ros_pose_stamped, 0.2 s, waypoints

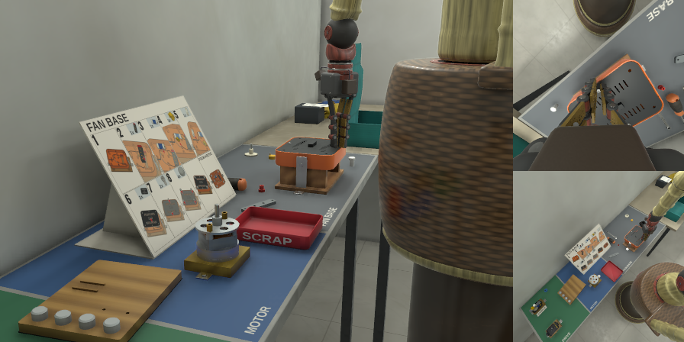R 412 -279 120, 0 0 -100, 44 90 0, 8. Base. Camera -88 995 414, 49 -83 -27, -86 -51 0
pose: {position: {x: 0.4116, y: -0.2789, z: 0.1202}, orientation: {x: -0.226, y: -0.974, z: 0.002, w: 0.001}}
gripper: {position: 0.0076}
base: {forward: 0.0000, left: 0.0000, turn_left: 0.000}

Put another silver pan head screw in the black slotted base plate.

pose: {position: {x: 0.4103, y: -0.2788, z: 0.1206}, orientation: {x: -0.226, y: -0.974, z: 0.002, w: 0.002}}
gripper: {position: 0.0226}
